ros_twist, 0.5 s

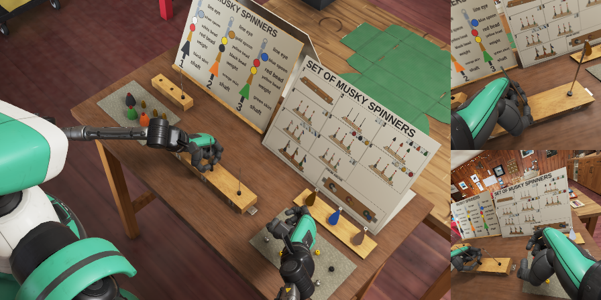R 490 -264 155, 12 81 -58, 99 -15 1, 11, tips 18 28 106, 18 65 107, 6 43 74, -10 40 66, -22 39 60. L 522 8 47, 3 -35 -93, -100 -8 0, 2, tips 18 -34 106, 19 -57 108, 7 -44 67, -10 -42 60, -21 -40 54. Base. Camera -10 -590 1181, 42 43 -80, 72 -69 1

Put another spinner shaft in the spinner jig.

right_twist: {linear: {x: 0.000, y: 0.000, z: 0.000}, angular: {x: 0.00, y: 0.00, z: 0.00}}
right_gripper: {position: 0.011}
right_thumb: {thumb_x: 0.000, thumb_y: 0.000, thumb_z: 0.000}
right_index: {index_x: 0.000, index_y: 0.000, index_z: 0.000}
right_middle: {middle_x: 0.000, middle_y: 0.000, middle_z: 0.000}
right_ring: {ring_x: 0.000, ring_y: 0.000, ring_z: 0.000}
right_little: {little_x: 0.000, little_y: 0.000, little_z: 0.000}
left_twist: {linear: {x: 0.000, y: -0.001, z: -0.015}, angular: {x: 0.00, y: 0.00, z: 0.00}}
left_gripper: {position: 0.001}
left_thumb: {thumb_x: 0.000, thumb_y: 0.000, thumb_z: 0.000}
left_index: {index_x: 0.000, index_y: 0.000, index_z: 0.000}
left_middle: {middle_x: 0.000, middle_y: 0.000, middle_z: 0.000}
left_ring: {ring_x: 0.000, ring_y: 0.000, ring_z: 0.000}
left_little: {little_x: 0.000, little_y: 0.000, little_z: 0.000}
cmd_vel: {linear: {x: 0.000, y: 0.000}, angular: {z: 0.000}}
